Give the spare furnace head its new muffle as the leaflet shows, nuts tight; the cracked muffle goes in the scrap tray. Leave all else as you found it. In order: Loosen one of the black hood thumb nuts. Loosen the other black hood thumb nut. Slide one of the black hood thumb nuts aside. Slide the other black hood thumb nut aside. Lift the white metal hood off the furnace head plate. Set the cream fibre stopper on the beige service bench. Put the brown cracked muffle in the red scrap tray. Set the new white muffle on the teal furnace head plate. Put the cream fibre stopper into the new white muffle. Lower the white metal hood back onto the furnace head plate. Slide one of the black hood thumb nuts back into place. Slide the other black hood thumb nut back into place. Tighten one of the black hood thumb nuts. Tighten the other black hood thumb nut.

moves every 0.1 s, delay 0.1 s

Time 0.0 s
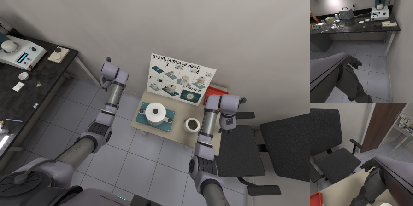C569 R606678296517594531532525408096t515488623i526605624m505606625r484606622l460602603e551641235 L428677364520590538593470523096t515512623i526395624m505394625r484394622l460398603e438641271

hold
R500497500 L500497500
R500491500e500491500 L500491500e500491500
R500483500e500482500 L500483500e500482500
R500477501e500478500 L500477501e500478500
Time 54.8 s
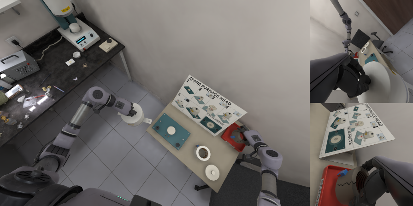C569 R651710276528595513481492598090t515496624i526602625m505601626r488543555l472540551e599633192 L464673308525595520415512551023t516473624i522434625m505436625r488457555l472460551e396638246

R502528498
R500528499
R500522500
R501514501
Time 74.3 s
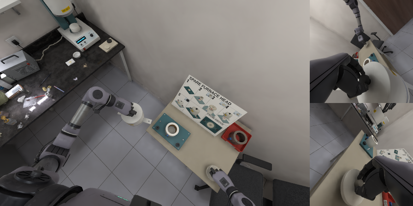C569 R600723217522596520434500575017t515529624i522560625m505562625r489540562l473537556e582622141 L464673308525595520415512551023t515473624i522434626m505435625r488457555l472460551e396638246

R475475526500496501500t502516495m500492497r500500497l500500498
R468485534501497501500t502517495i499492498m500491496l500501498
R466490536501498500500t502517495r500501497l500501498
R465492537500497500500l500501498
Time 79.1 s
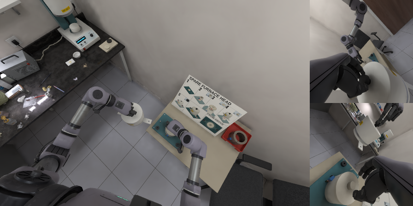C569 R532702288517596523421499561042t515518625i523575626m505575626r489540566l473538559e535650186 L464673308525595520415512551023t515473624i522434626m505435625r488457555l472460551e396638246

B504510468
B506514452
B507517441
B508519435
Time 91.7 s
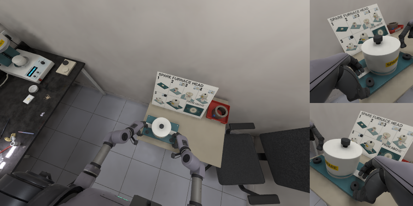C569 R534721269469595505517500599042t515518625i523575626m505575626r489540566l473538559e538647168 L482721286528595486456500410043t515482624i523424625m505424625r489460566l473462559e420646207

R496519503 L509520498
R498515501 L503516499
R499509500 L499510500
R500504500 L499505500
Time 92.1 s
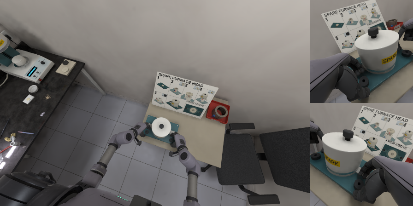C569 R532729271469595505517500599042t515518625i523575626m505575626r489540566l473538559e537648173 L486729286528595486456500410043t515482624i523424625m505424625r489460566l473462559e426648208

hold
hold
hold
Rt500504500i500496500m500496500 Lt500497500i500504500m500503500
Rt500506500i499495500m500494500 Lt500495500i500505500m500505500
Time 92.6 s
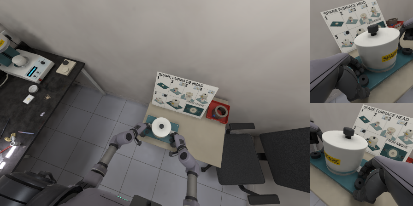C569 R532730271469595505517500599042t515518625i523575626m505575626r489540566l473538559e537649173 L485730286528595486456500410043t515482624i523424625m505424625r489460566l473462559e427648209

Ri499494500 Li500505500
Rt500505500i499494500m500494500 Lt500496500i500505500m500505500
Rt500505500i499494500m500494500 Lt500497500i500505500m500505500
Rt500505500i499494500m500494500 Lt500497500i500505500m500505500
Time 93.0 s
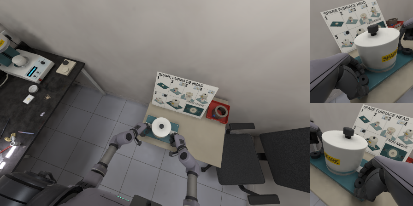C569 R532730271469595505517500599028t515525625i522568626m505568626r489540566l473538559e537649173 L485730286528595486456500410032t515477624i523430625m505430625r489460566l473462559e427648209

Rt500505500i499494500m500494500 Lt500497500i500505500m500505500
Rt500503499i500498499m500498499 Lt500496500i500505500m500505500
Rt500510497i500496498m500496497r500500498l500500499 Li499505500m500505500
Rt501517495i499493497m500493496r500500497l500500497 Lt500501500i500500499m500505500
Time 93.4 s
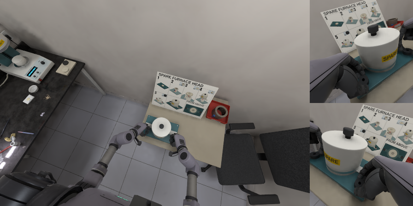C569 R532730271469595505517500599024t515526625i522565626m505564626r489540566l473538559e537649173 L485730286528595486456500410024t515475624i522435626m505436625r489460566l473462559e427648209

Rt501519495i499492498m500492497 Lt500498500i500502500m500501500
Rr500500497 Lt500491498i500505498m500502498r500500499l500500499
Ri499492498m500491497r500500497l500500498 Lt501484496i499508498m500504497r500500497l500500497
Rt502516495l500500498 Lt501486497
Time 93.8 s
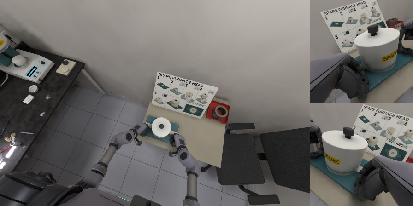C569 R532730271469595505517500599021t515528624i522565625m505565625r489540563l473538557e537649173 L485730286528595486456500410023t515475625i522436626m505438625r489460566l473462559e427648209

R500495500i499491497r500500497l500500498 L501494500m500505498r500500497
R500485500l500501498 L501484501t502487497r500500497l500500498
R504481506r500501497l500501498 L500482507i499508498m500506498l500500498
R509485517 L500486520t502486497r500500497l500500498
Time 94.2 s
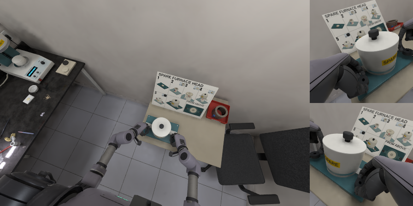C569 R532726271469595505517500599021t515528624i522564625m505564625r489540559l473538554e537648172 L486726286528595487456500410022t515474624i522436625m505437625r489460561l473462555e426648208

R513492526r500501498l500501498 L502492530t502485496r500499497l500499498
R514498528 L503498531i499509498l500499498
R511501520 L502501523t502485496i499509497m500507497r500499498l500499498
R506500510r500502499l500501499 L500501511t502485496i499510497r500499498l500499498
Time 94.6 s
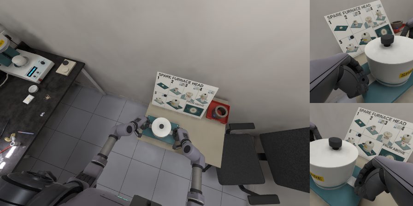C569 R537723280469595505517500599021t515528624i522564625m505564625r488541557l472539552e541650179 L486723297528595486456500410022t515473624i522436626m505437625r488459558l473461553e425650216

R502500503 L499501503
Lt502484496r500499499l500499499
Lr500499499
Lt503483495
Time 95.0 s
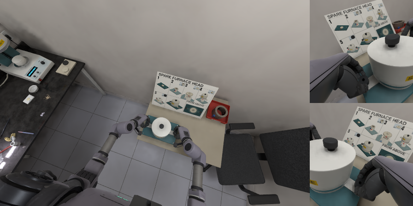C569 R539723283469595505517500599021t515528624i522564625m505564625r488543556l472540551e543651182 L486723300528595486456500410021t515473624i522436626m505438625r488458556l472460551e426650219

Li499510497
R500502500 L500501501
R499504500 L501503501
R498504500 L501503502
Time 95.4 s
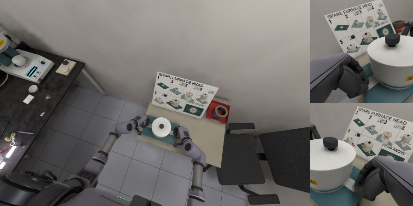C569 R539724283469595505517500599021t515528624i522564625m505564625r488543556l472540551e543651182 L486724300528595486456500410021t515473624i522436626m505438625r488457556l472460551e426650219

R498502501 L499503501
hold
R499501499 L499500500
L500500499
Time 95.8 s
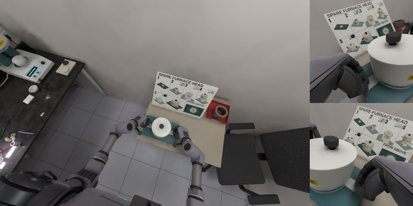C569 R538725283469595505517500599021t515528624i522564625m505564625r488543556l472540551e542651182 L486725300528595486456500410021t515473624i522436626m505438625r488457556l472460551e426650220

R500501497 L500501498
R501501497 L501501498
R502501499 L502500498
R502501500 L503500499
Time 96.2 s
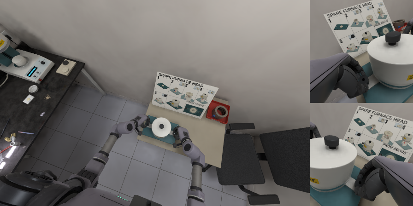C569 R538725282469595505517500599021t515528624i522564625m505564625r488543556l472540551e542651181 L486725300528595487456500410021t515473624i522436626m505438625r488457556l472460551e426650219

R502501501 L503501501
R502501502 L502501502
R501502502 L501500502500499500500
R499501502 L500500502
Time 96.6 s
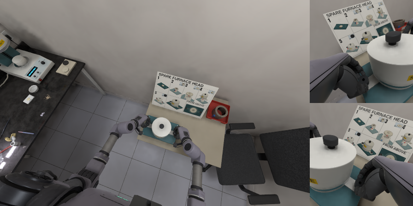C569 R539725283469595505517500599021t516527624i522564625m505564625r488543556l472540551e543651182 L487725300528595486456500410021t515473624i522436626m505438625r488457556l472460551e427650220

R498500501 L499500501
R499500500 L499501500
R500501499 L500502499
R500502499 L501502499
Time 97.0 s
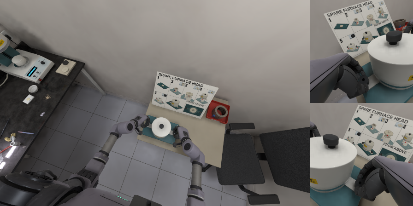C569 R538725283469595505517500599021t515527624i522564625m505564625r488543556l472540551e542651182 L486725300528595487457500410021t515473624i522436626m505438625r488457556l472460551e427650220

R500502499 L501502500
R500502500
L500501500
hold
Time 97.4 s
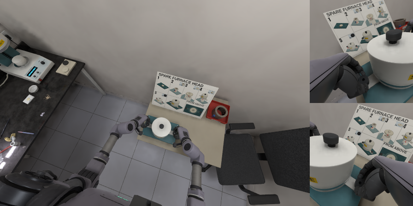C569 R538726283469595505517500599021t515527624i522564625m505564625r488543556l472540551e542651183 L486726300528595487457500410021t515473624i522436626m505438625r488457556l472460551e427650220

hold
hold
R500502500 L500502500
R500504500 L500504500i499511496m500506498
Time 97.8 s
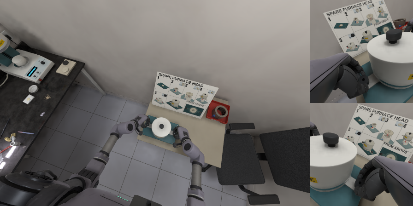C569 R538726283469595505517500599021t515527624i522564625m505564625r488543556l472540551e542651183 L486726300528595487457500410021t515473624i522436626m505438625r488457556l472460551e427650220

R500504500 L500504500
hold
hold
hold
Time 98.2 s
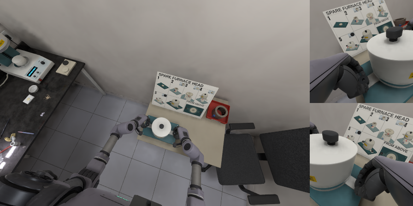C569 R538728283469595505517500599021t515527624i522564625m505564625r488543556l472540551e543651183 L486728300528595487457500410021t515473624i522436625m505438625r488457556l472460551e427650220

R500501500t500509498i500496499m500496498 L501500500t501491498i500506499m500503499
Rt500499500i500499500m500499500 L500501500t500499500i500499500m500501500
Ri500501500m500501500 L500500500t500501500m500499500
Li500499500
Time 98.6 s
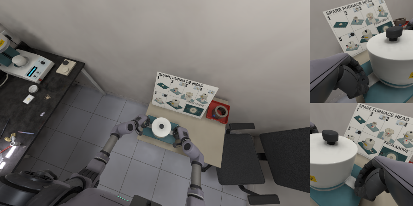C569 R538728283469595505517500599024t515526624i522565625m505565625r488543556l472540551e543651183 L486728300528595487457500410023t515475624i522435626m505438625r488457556l472460551e427650220

R499499499t500500499i500501500m500501500 L500499500i500499500m500498500
R500499499500500499500t500499500i500501500m500501500 L500499500500501500500t500501500i500499500m500498500
R500500500500498498500t500495500i500505500m500505500 L501500499501503502500t501504500i500495500m500494500r500500501
R500502501500496496500i501507499m500508499r500498505l500499504 L501502499502505504500t500506500i501493500m500492500r500502505l500501504
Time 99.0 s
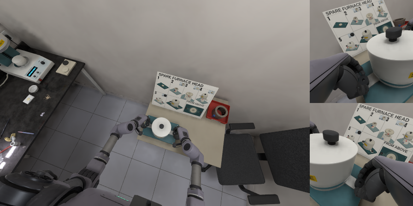C569 R538728283470595505516500599026t515525624i522566625m505567626r488543556l472540551e542651183 L486728300527595487456500410026t515476624i522434626m505436625r488457556l472460551e427650220

R501502501500494495500t500497500i501506500r500497506 L502502499502506505500t500504500r500501505
R500502501500493495500i500503500m500503500r500498507l500499504 L502502500502506505500t500501500i500497500r500501505l500501504
R499502506499496496500r500499506l500499504 L503501505502504503500t500499500r500501505l500501504
R496501512499498498500m500499500l500499504 L502500511m500499500r500501505l500501504
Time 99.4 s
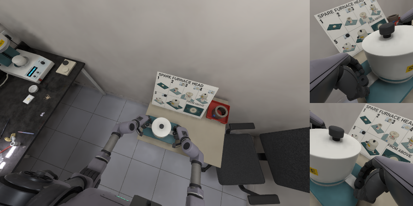C569 R539728283476597503508499600037t515521624i523573625m505574625r489540562l473539555e542651184 L487728300520597488449500414037t515480624i523428626m505428625r488459561l473461555e429651221

R491499517m500499500l500499504 L499500517t500499500
R488499514r500500501 L495499518
R488498495t501507500 L487499500t499493499r500500501
R494498474t501508499 L484499480t499491499
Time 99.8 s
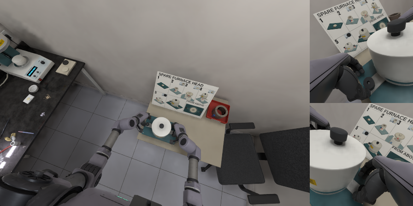C569 R534729288478597501507500600041t515516625i523573625m505573625r489540566l473538559e540651190 L485729306519597488448500415042t515485625i523428626m505428625r489460565l473462559e429651226

R511501472t500505500 L498501470
R527501487t500501500 L516501478t500499500
R531500492t499499500m500494499 L522501483i499507499
R521501487 L515501482t501501500i499506499
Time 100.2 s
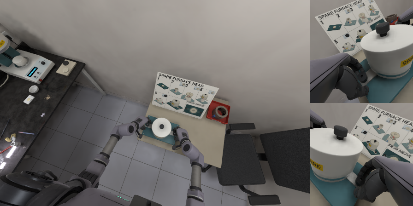C569 R541728280478597502507499600037t515523624i523575625m505574626r489540566l473538560e542651182 L487728297519598489448501415037t515477624i523426626m505425625r489460566l473462559e428650218

R505502506i500495500m500499500 L511502503i500501500m500504500
R495502530t500499500i499493500 L510501526m500506499
R486499529i500495500 L499498530
R481499510i500499500 L486499516m500501500
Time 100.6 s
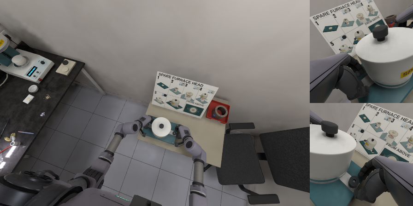C569 R543729284478597502507500600035t515522624i523572625m505572625r489540566l473538560e545651186 L491729299519597488448500415036t515478624i523428625m505427625r489460566l473462559e432651221

R478501505t503505500i500501500 L483500513t496496500
R480500512t504505500 L486499518t495495500m500499500
R487498496t504507500 L486498502t494492500
R495498474t503509499 L485499479t497490499
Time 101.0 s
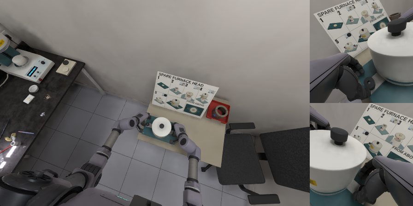C569 R534729288478597502507500600040t515517625i523572626m505572625r489540566l473538560e540651189 L485729306519597488448500415041t514484625i523428626m505428625r489460566l473462559e429651226

R511501471t501505500 L498502469t500496499
R527501487t499500500 L516501479t502500500
R531500491t498498500 L522500483t502502500i499507499
R521501487m500496499 L515501482i499506499
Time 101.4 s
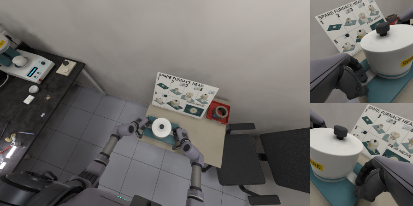C569 R540728280478597502507499600036t516523624i523575626m505574626r489540566l473538560e542651181 L487728297519598489448501415036t514477624i523426626m505425625r489460566l473462559e428650218

R506502507 L512502503i500501500m500504500
R496502531i499492499 L510501526t500501500m500507499
R487499529 L499498529
R481499510i500499500m500501500 L487499516m500501500
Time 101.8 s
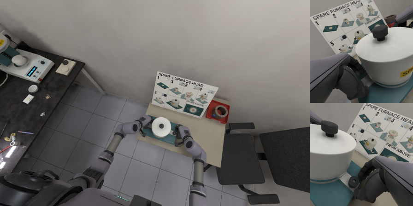C569 R542729286478597502507500600037t514520624i523572625m505572625r489540566l473538560e545651186 L491729301519597488448500415038t516481625i523428626m505428625r489460566l473462559e432651220

R478501504t503504500i500501500 L483500513m500499500
R479500511t505505500 L485499519t495494499
R486498496t505507500i500501500 L485498503t495492499
R495499474t503509499 L486499479t497490499
